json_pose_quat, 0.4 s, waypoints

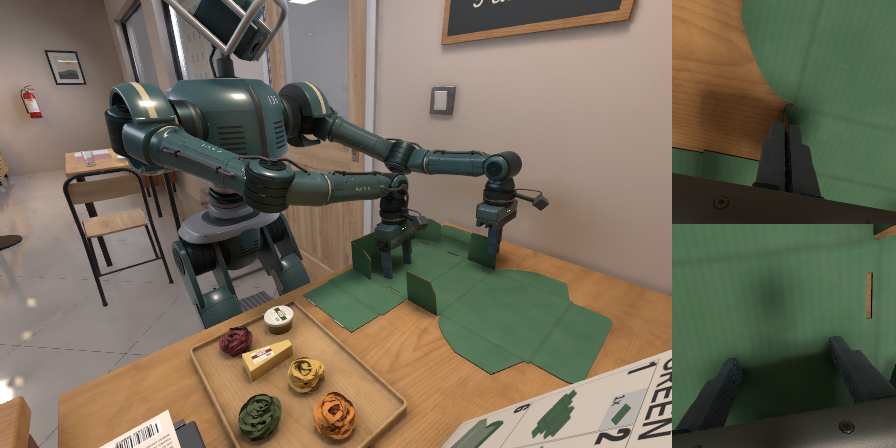R 424 182 816, 15 1 -99, 3 -100 0, 80. L 591 350 858, 7 1 -100, -9 -100 -2, 2. Base. Camera 797 -419 1235, -64 65 -40, 72 69 -2
{"right": {"position": [0.424, 0.182, 0.816], "rotation": [0.002, -0.997, -0.016, -0.073], "gripper": 0.080}, "left": {"position": [0.591, 0.350, 0.858], "rotation": [0.007, -0.998, 0.045, -0.035], "gripper": 0.002}, "base": [0.000, 0.000, 0.000]}

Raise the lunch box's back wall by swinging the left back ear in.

{"right": {"position": [0.425, 0.181, 0.804], "rotation": [0.006, -0.997, -0.016, -0.072]}, "left": {"position": [0.574, 0.351, 0.868], "rotation": [0.002, -0.998, 0.044, -0.052], "gripper": 0.000}}
